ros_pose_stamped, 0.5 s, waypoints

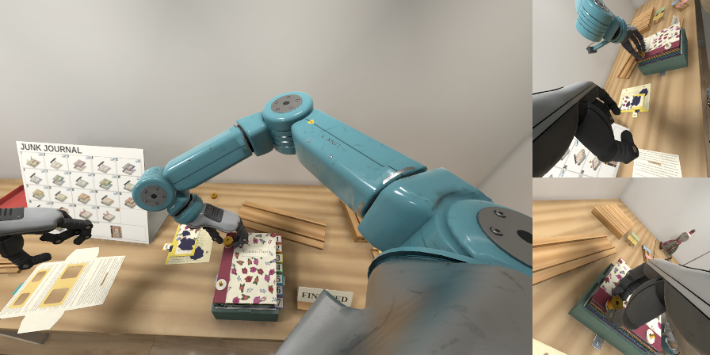R 399 -169 120, 0 0 -100, -71 -71 0, 26, tips 15 26 124, 24 67 125, 6 67 125. L 548 102 202, 0 0 -100, -1 100 0, 20, tips 17 -22 106, 17 -71 108, 6 -43 74. Base. Head -43 40. Camera 136 -58 556, 56 -52 -64, -68 -73 0
right_pose: {position: {x: 0.3993, y: -0.1690, z: 0.1197}, orientation: {x: 0.924, y: -0.383, z: 0.000, w: 0.002}}
right_gripper: {position: 0.0261}
right_thumb: {thumb_x: 0.0152, thumb_y: 0.0259, thumb_z: 0.1242}
right_index: {index_x: 0.0239, index_y: 0.0670, index_z: 0.1251}
right_middle: {middle_x: 0.0064, middle_y: 0.0671, middle_z: 0.1249}
left_pose: {position: {x: 0.5484, y: 0.1016, z: 0.2022}, orientation: {x: 0.004, y: -1.000, z: 0.000, w: 0.001}}
left_gripper: {position: 0.0201}
left_thumb: {thumb_x: 0.0170, thumb_y: -0.0222, thumb_z: 0.1064}
left_index: {index_x: 0.0169, index_y: -0.0714, index_z: 0.1078}
left_middle: {middle_x: 0.0062, middle_y: -0.0433, middle_z: 0.0740}
base: {forward: 0.0000, left: 0.0000, turn_left: 0.000}
head: {pan: -0.750, tilt: 0.701}

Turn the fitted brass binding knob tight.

right_pose: {position: {x: 0.3990, y: -0.1695, z: 0.1188}, orientation: {x: 0.844, y: -0.536, z: 0.002, w: -0.002}}
right_gripper: {position: 0.0180}
right_thumb: {thumb_x: 0.0152, thumb_y: 0.0299, thumb_z: 0.1242}
right_index: {index_x: 0.0239, index_y: 0.0641, index_z: 0.1251}
right_middle: {middle_x: 0.0064, middle_y: 0.0642, middle_z: 0.1249}
left_pose: {position: {x: 0.5485, y: 0.1016, z: 0.2019}, orientation: {x: 0.001, y: -1.000, z: 0.000, w: 0.002}}
left_gripper: {position: 0.0195}
left_thumb: {thumb_x: 0.0169, thumb_y: -0.0217, thumb_z: 0.1066}
left_index: {index_x: 0.0169, index_y: -0.0714, index_z: 0.1079}
left_middle: {middle_x: 0.0062, middle_y: -0.0435, middle_z: 0.0737}
base: {forward: -0.0002, left: -0.0004, turn_left: 0.000}
head: {pan: -0.749, tilt: 0.701}
